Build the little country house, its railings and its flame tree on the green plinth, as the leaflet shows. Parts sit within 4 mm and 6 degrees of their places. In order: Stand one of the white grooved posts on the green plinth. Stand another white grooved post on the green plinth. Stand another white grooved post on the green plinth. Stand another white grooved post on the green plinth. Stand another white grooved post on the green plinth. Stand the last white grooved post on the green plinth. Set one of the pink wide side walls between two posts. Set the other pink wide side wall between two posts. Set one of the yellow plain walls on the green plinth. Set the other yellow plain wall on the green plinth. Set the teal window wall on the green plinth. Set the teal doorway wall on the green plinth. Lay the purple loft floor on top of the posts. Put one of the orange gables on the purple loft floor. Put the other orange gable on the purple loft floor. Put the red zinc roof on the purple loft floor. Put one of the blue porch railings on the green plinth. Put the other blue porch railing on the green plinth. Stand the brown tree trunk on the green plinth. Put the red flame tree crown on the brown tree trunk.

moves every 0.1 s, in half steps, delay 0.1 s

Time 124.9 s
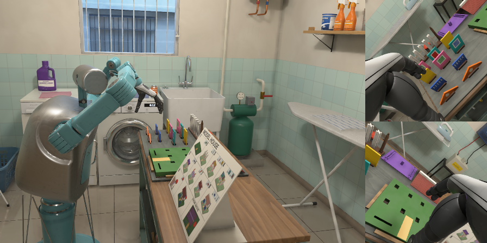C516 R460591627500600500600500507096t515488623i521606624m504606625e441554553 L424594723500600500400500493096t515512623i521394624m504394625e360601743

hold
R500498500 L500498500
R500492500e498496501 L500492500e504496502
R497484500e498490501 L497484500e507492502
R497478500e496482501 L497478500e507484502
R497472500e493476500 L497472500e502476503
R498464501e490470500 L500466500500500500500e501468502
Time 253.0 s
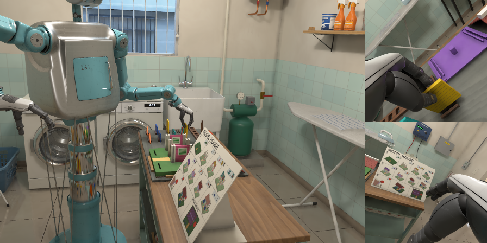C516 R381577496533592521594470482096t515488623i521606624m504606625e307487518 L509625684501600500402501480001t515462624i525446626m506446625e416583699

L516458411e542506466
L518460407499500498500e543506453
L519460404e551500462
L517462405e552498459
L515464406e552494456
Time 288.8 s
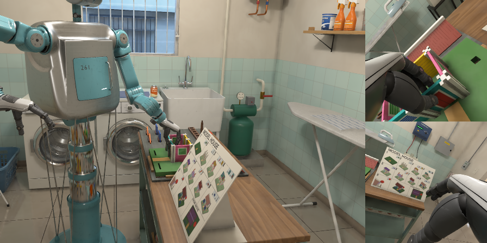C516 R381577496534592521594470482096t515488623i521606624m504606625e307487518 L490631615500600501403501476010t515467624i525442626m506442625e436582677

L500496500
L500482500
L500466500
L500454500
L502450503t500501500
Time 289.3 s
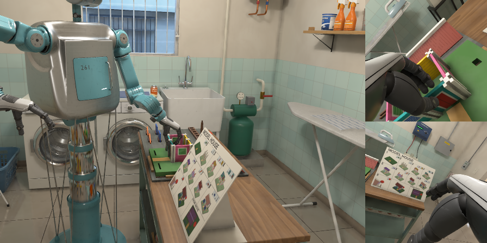C516 R381577496534592521594470482096t515488623i521606624m504606625e307487518 L490625615500600501403501476017t515469624i524436626m506437625e437582677

L511458512500500500500
L519470519497500500500
L515484514
hold
hold
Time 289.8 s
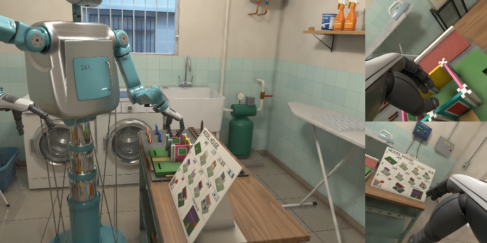C516 R381576496534592521594470482096t515488623i521606624m504606625e307487518 L493617618501600500403501476018t515470624i524436626m506437625e439581679

hold
Lt500501500i500498500
Lt499510502i499488502m500507494
Lt500525502i498474502m499519476
Lt500532500i495466499m500519460
Lt501532497i496470496m500511459
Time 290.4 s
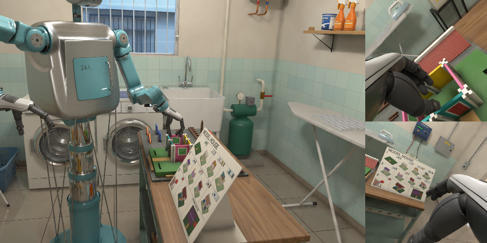C516 R381577496534592521594470482096t515488623i521606624m504606625e307487518 L493617618501600500403501476029t515479626i523424628m506446617e439581679

Lt500522497i494482496m501502477
Lm501501491
Lt500504499m500499495
Lm500499496
L512500513t500493502i499506502
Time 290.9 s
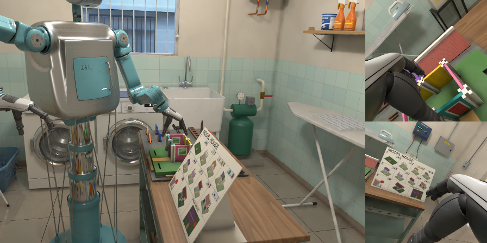C516 R381577496533592521594470482096t515488623i521606624m504606625e307487518 L493617618501600500403501476072t515512623i516394624m506458577e439581679

L535500537496502498500t500488501i499511502
L550500555493502498500i500511501
L557500560492500499500t500489500i500512500e520486557
L560502560492500499500t500489500i500510500
L561504562492502499500t500488500i500512500
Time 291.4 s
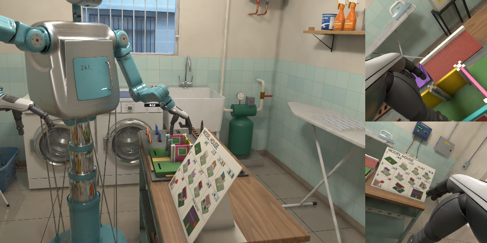C516 R381576496534592521594470482096t515488623i521606624m504606625e307487518 L503617628502600496403501477053t515499624i515407625m506456575e442579688

L559504563492502499500t500488500i500512500
L559504563492500499500t500489500i500511500
L559506563493500498500t500498500i500502500m500500499
L561508562492502496500t500494499i500505499m500500497
L561512562490502497500t500499500i500503500m501500500e517476540
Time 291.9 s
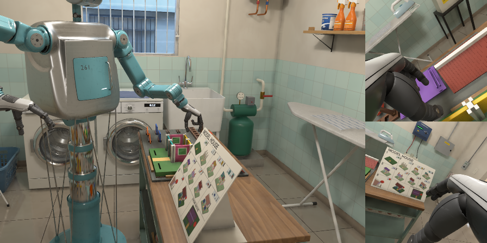C516 R381576496534592521594470482096t515488623i521606624m504606625e307487518 L519618644503599488403500478029t515484625i515423626m506456574e445575701

L559514563492500499500t500497500i500503500m500500501
L558520562492500499500t500498500i500503500m500500501
L558526559492502496500t500499500i499500500
L553534555493502498500i500499500
L547540550493500498500i500499500
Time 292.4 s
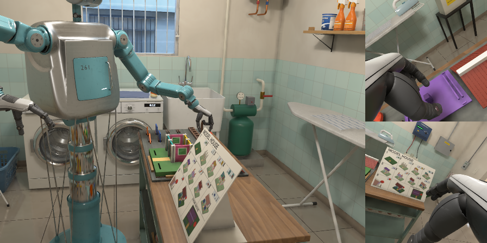C516 R381577496534592521594470482096t515488623i521606624m504606625e307487518 L535623661504598481402500479024t515481624i515427625m506456574e450569708

L537548540493500498500
L528552531
L517550520496500498500
L509544508
L504530502
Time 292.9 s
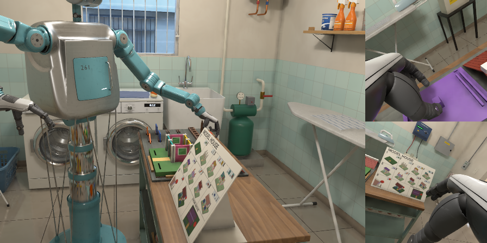C516 R381577496533592521594470482096t515488623i521606624m504606625e307487518 L544636670505597475402500480025t515481624i515426625m506456574e454568705

L500514500
hold
hold
hold
L500508500t500495500i500505500
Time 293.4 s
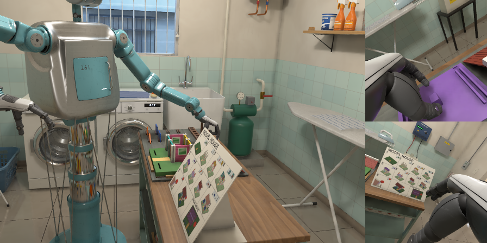C516 R381577496533592521594470482096t515488623i521606624m504606625e307487518 L545640671506597475402500480025t515481624i515426625m506456574e454568703

L500518500
L499524498t500495500
L500524500t500496500i500505500
L500520500t500496500i500505500
L502512499t500496500i500505500
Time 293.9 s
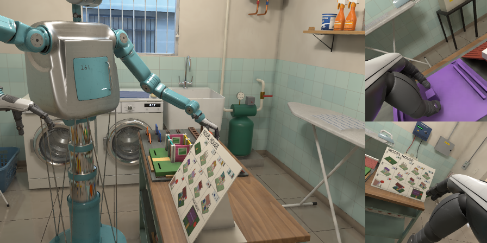C516 R381577496533592521594470482096t515488623i521606624m504606625e307487518 L545645671506597475402500480016t515475624i515432625m506456574e455569700

L500506500t500496500i500505500
Lt500496500i500505500
Lt500496500i500505500
Lt499496500i500505500
Lt500495500i501505500
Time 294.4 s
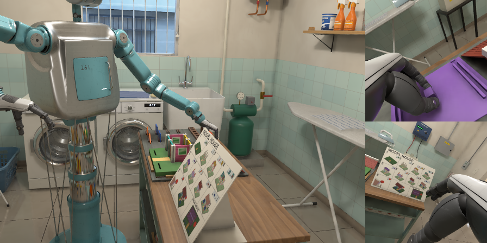C516 R381577496533592521594470482096t515488623i521606624m504606625e307487518 L545646671506597475402500480007t516470624i515439626m506456574e456569699

Lt500495500i500501500
Lt500498499i500504499
Lt500494498i501508497m500500499
L500502500t501491497i502512496m500500497
Lt501490497
L500498500t501489497m500500497
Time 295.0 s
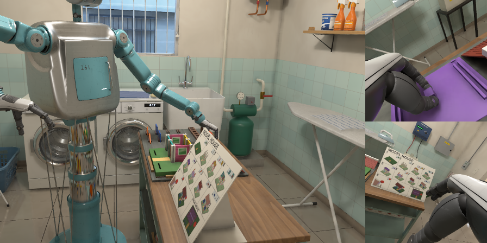C516 R381577496533592521594470482096t515488623i521606624m504606625e307487518 L545646671506597475402500480004t515468624i516441625m506456572e456569699

L500480500m500500497
L500456500m500500497
L498428497m500500497
L491408492e489484553
L481400481m500500497
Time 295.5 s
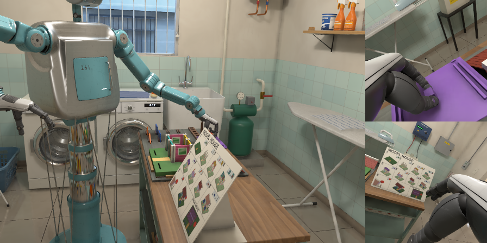C516 R381577496534592521594470482096t515488623i521606624m504606625e307487518 L544632670506597475402501479004t515467624i516441625m506456568e453567707

L469404471
L454424454
L441446444m500500497
L430468432
L424480427
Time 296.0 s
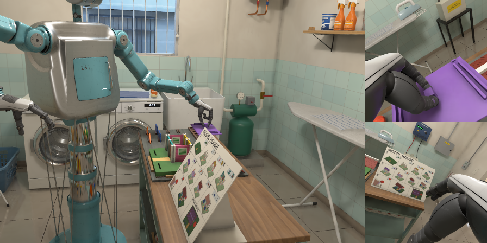C516 R381577496534592521594470482096t515488623i521606624m504606625e307487518 L533615659506597475402501479004t515467624i516441625m507456564e449567713

L421486424e476524478
L421486424e478524474
L421490424e478528467
L421492427e475528459
L426498430e476526458
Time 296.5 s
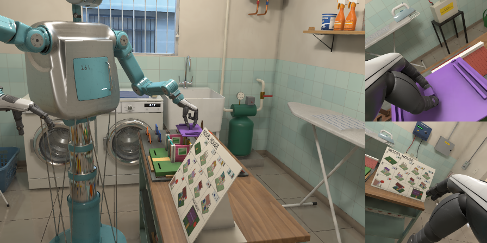C516 R381577496533592521594470482096t515488623i521606624m504606625e307487518 L509611637506597475402501479004t515467624i516441625m507456563e440576704

L438504439
L457516459
L476524478
L491520492
hold
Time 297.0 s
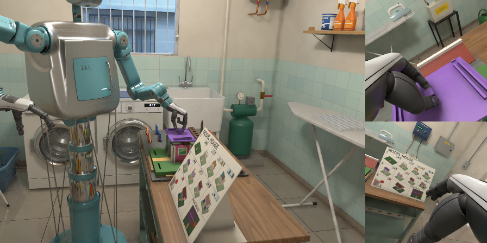C516 R381577496533592521594470482096t515488623i521606624m504606625e308487518 L499615628506597475402500479004t515467624i516441625m507456563e435580698

L500500500
hold
hold
L500504500503500500500
L500510500
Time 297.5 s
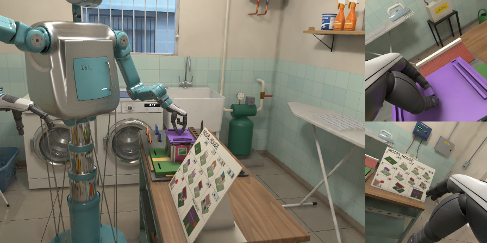C516 R381576496533592521594470482096t515488623i521606624m504606625e307487518 L499616628506597476402500480004t515467624i516441625m507456563e436580698

L499512498
L500512500501500502500
L500510500
L500508500
L500508500
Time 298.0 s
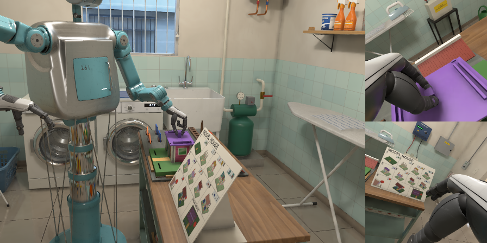C516 R381577496533592521594470482096t515488623i521606624m504606625e307487518 L499619627505597477402500480004t515467624i516441625m507456563e435580697

L500506500
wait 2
Lt501495499i501505499
L500500500t500501500i500501500
Li500499500
L500500500t500502500i500499500
Lt500502500i500498500
Lt500503500i499497500
Lt500506500i499492500m500500503
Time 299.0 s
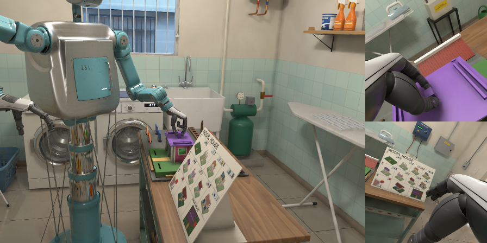C516 R381577496534592521594470482096t515488623i521606624m504606625e307487518 L499619627505597477402500480008t515470625i516439626m507456563e435580697

Lt500504500m500501504
Lm500502506
Lm500500507
L500496500
L500482500
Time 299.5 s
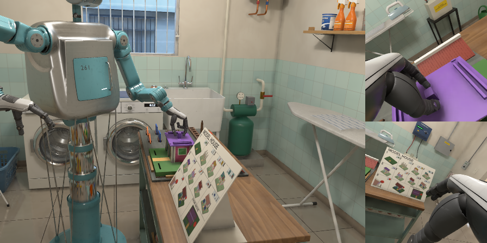C516 R381577496534592521594470482096t515488623i521606624m504606625e307487518 L499619627505597477402500480015t515474625i515431626m507458569e435580697

L500464500m500500502
L500454500m500500502
L500454500
L500470500
hold
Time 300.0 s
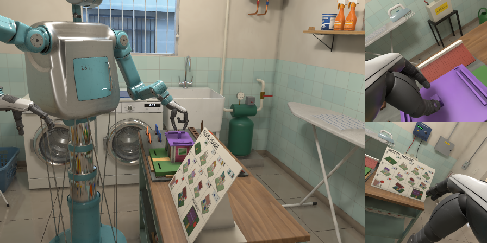C516 R381577496534592521594470482096t515488623i521606624m504606625e307487518 L499610628505597477402500480016t515475625i515431626m507457574e437580697

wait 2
Lt500501500i500499500m499500501
Lt500509501i500490501m499499512
Lt500522501i504476501m498490532
Lt500532499i504470499m499463547
Lt501526499i506477498m500442539
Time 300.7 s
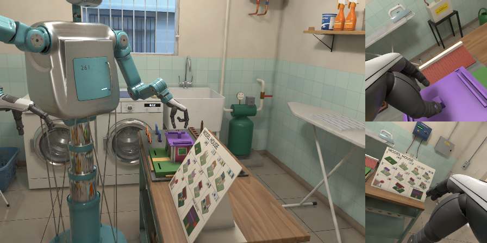C516 R381577496534592521594470482096t515488623i521606624m504606625e307487518 L499609628505597477402500480030t515483626i516420627m506456587e437580696

Lt500519497i506486498m502455520
Lt500509498i505493498m502472502
Lm501487499
hold
hold
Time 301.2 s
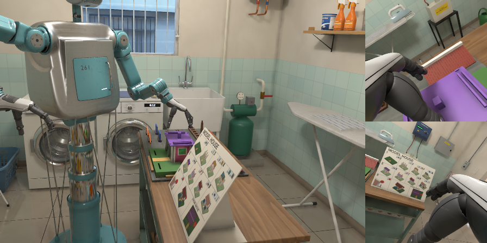C516 R381577496533592521594470482096t515488623i521606624m504606625e307487518 L499609628505597477402500480096t515512623i523398625m506398625e437580696

hold
L491500514t500493502i500501500m500503500
L479500533503500500500t500487502i500506500m500509500e489492533
L471506549506500501500t500485501i500508500m500511500e481490549
L463514557506500501500t500489500i500506499m500511500e472488556
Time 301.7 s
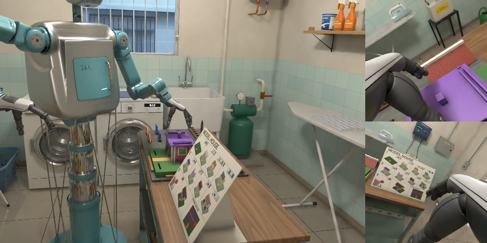C516 R381577496534592521594470482096t515488623i521606624m504606625e307487518 L497609631505597478402500480092t515506625i523402627m506398626e436579700

L459520565506500501500t500492499i500507499m500511500e464484562
L458522568507500502500t500490500i500509500m500512500e462478566
L457524569508500501500t500488500i500510500m500512500e460474564
L455526571508500501500t500488500i500511500m500512500e458470564
L456526572507500502500t500490500i500510500m500512500e458464564
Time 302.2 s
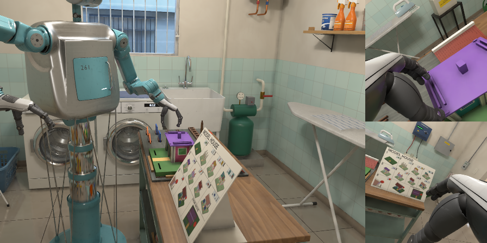C516 R381577496534592521594470482096t515488623i521606624m504606625e307487518 L485615650504599484402500480055t515487625i523417626m506418626e424572720

L455528571507500502500t500491500i500511500m500511500e460460560
L457528569508500501500t500498500i500506500m500506500e459458555
L458528571508500501500t500497500i500506500m500504500e460454550
L455528571507500502500t500499499i500502499m500502499e460452547
L455530571506500501500t500494499i500504499m500504499e461452541
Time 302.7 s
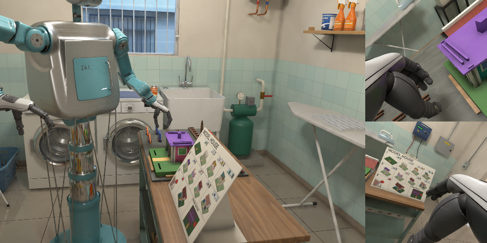C516 R381576496534592521594470482096t515488623i521606624m504606625e307487518 L474622668502599490402500480035t515479625i523428626m506430626e415563733

L457530569507500500500t500499500i500501500m500501500e463454537
L457530569508500501500t500497500i500503500m500501500e465456531
L458530568507498502500t500501500i500499500m500498500e466458525
L459532565507498502500e466464518
L461532559506500501500t500501500e470470513
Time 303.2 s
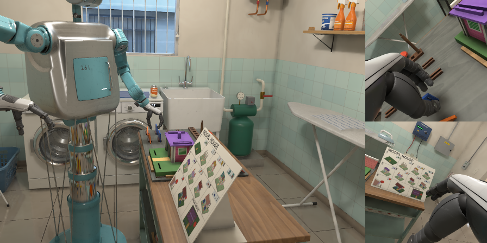C516 R381576496534592521594470482096t515488623i521606624m504606625e307487518 L461631689501600496402500480028t515475624i523432625m506431625e403548743

L467532549506500501500
L479530535506500501500
L490528520
L496518508
L498506501
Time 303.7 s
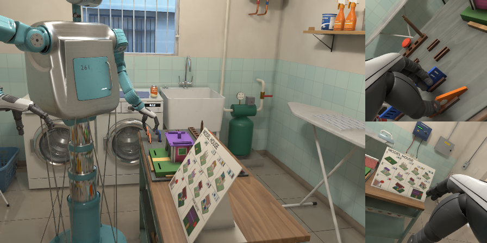C516 R381577496534592521594470482096t515488623i521606624m504606625e307487518 L455639699500600500402500480030t515476624i523430625m506430625e399547743

hold
hold
L500512500t500496500i500504500m500504500
L499526498
L499534498t500496500i500504500m500504500
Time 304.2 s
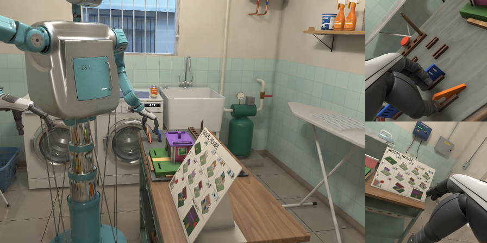C516 R381577496533592521594470482096t515488623i521606624m504606625e307487518 L455642699500600500402500480025t515473624i523433625m506433625e398549742

L500534500t500496500i500504500m500504500
L500528500i500504500m500504500
L500518500t500497500i500504500m500504500
L500510500t500497500i500504500m500504500
Lt500497500i500504500m500504500
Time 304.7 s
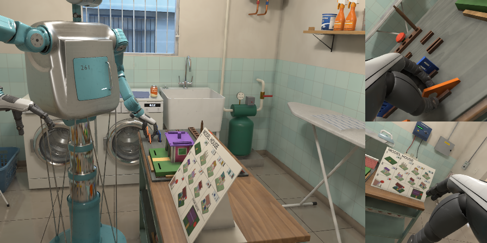C516 R381577496533592521594470482096t515488623i521606624m504606625e307487518 L455648699500600500402500480015t515469624i523439625m506439625e397553739

Lt500497500i500504500m500504500
Lt500497500i500505500m500505500
Lt500496500i500505500m500505500
Li500505500m500505500
Lt500496500i500505500m500505500
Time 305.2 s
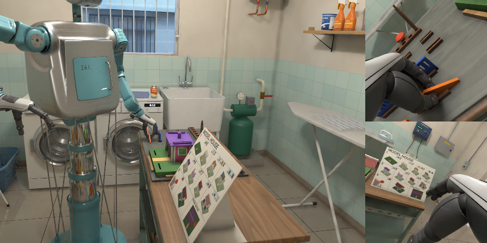C516 R381577496533592521594470482096t515488623i521606624m504606625e307487518 L455648698500600500402500480005t516465624i524445625m506445625e397553739

Lt500499499i500501499m500501499
Lt500494498i499502498m500502498
Lt501490496i499503498m500503497
L500496500
L500482500i499504499m499504498e508486511
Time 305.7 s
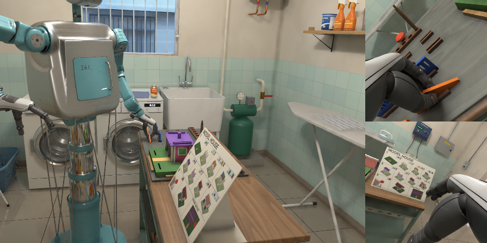C516 R381577496534592521594470482096t515488623i521606624m504606625e307487518 L455648699500600500402500480002t516463624i523446625m507446625e397553739

L500464497500502500500
L504448489500508500500
L512436479500516500500t501492498i499505498
L522434459500526500500
L532438442500532500500e567478520
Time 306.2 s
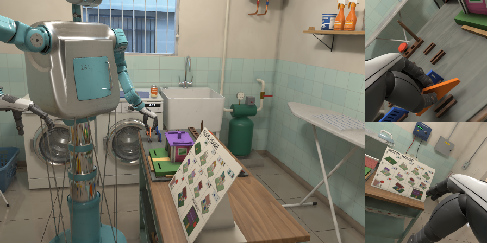C516 R381577496534592521594470482096t515488623i521606624m504606625e307487518 L457634694500600500400500491002t516463624i523446625m506446625e403544745

L538446430499536498500e578488512
L538454427499536498500e582494504
L538460424498536501500e584498495
L538464424498538501500e582502487
L541466425499538498500e580502483
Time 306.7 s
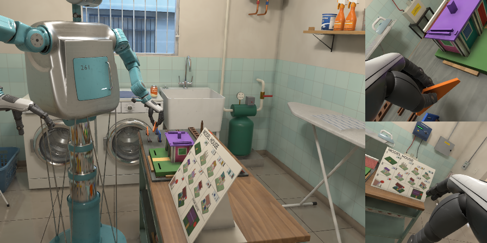C516 R381576496533592521594470482096t515488623i521606624m504606625e307487518 L466622676501600500402501521002t516463624i523446625m506446625e421543746

L541468425499536498500
L540470423500536500500
L538472424498536501500
L541472425497536500500
L541474425497536500500
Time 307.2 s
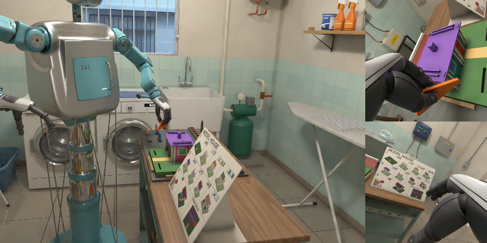C516 R381577496533592521594470482096t515488623i521606624m504606625e307487518 L477614656501600499415501553002t516463624i523446625m506446625e441545739

L540476423499538498500
L540476423499538498500
L542478422497536500500
L542480422497536500500
L540482423499536498500
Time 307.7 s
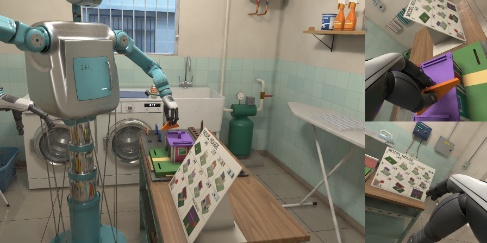C516 R381577496533592521594470482096t515488623i521606624m504606625e307487518 L489608633501600498441502581002t516463624i523446625m506446625e457551724

L540484423499536498500
L542490422500536500500
L540498423498536501500
L538512430497534500500
L532526442499530498500
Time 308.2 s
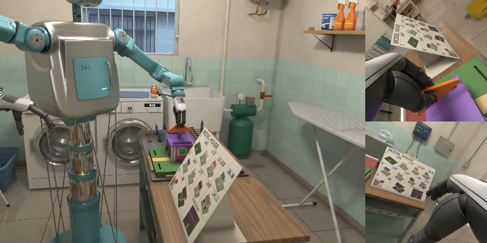C516 R381577496533592521594470482096t515488623i521606624m504606625e307487518 L499606614500600497468503595002t516463624i523446625m506446625e467554708

L518536464499522498500
L508538484499512498500
L502524496
L500508500
Lt500492497
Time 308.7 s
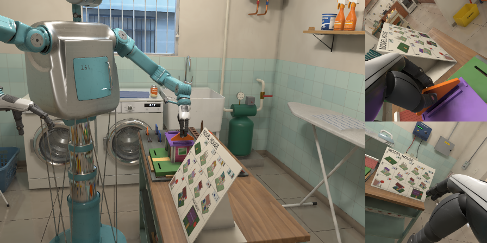C516 R381576496533592521594470482096t515488623i521606624m504606625e307487518 L503614607501600497481503598002t516463624i523446625m506446625e469557697

L500500500
L500502500
L501506502501502502500
L500512503502504503500
L501510502502504503500
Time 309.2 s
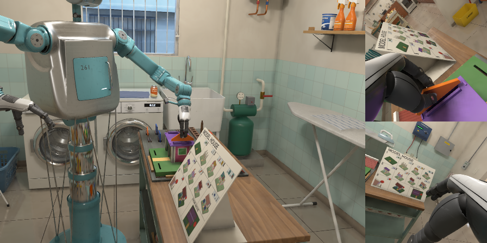C516 R381577496534592521594470482096t515488623i521606624m504606625e307487518 L503615607500600497482503598002t515463623i523446625m506446625e469557696

L500510500
L500510500
L498512501
L500510500
hold
